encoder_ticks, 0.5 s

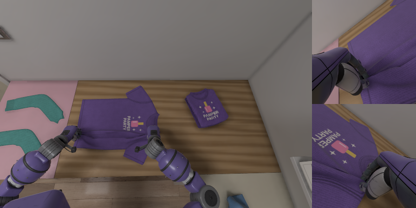R joints 94 54 -58 112 45 -78 53, 580 -207 15, 3 0 -100, 100 0 3, 0, tips 17 48 120, 21 62 125, 4 59 124, -12 56 122. L joints 87 51 -48 112 43 -81 47, 581 212 16, 3 0 -100, -100 0 -3, 0, tips 17 -46 121, 21 -60 126, 4 -58 125, -12 -54 122. Torso joints 281. Base. Camera 333 -205 903, 46 -3 -89, -1 -100 3
3122,2658,1383,3328,2559,1164,2648,0,17,48,120,21,62,125,4,59,124,-12,56,122,3039,2627,1500,3322,2538,1126,2587,0,17,-46,121,21,-60,126,4,-58,125,-12,-54,122,281,0,0,2048

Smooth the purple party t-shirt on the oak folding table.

3132,2654,1388,3322,2569,1155,2640,0,19,67,110,20,42,118,4,50,120,-12,55,122,3050,2623,1503,3317,2546,1116,2582,0,19,-68,109,20,-40,117,4,-49,120,-12,-53,122,280,0,0,2048
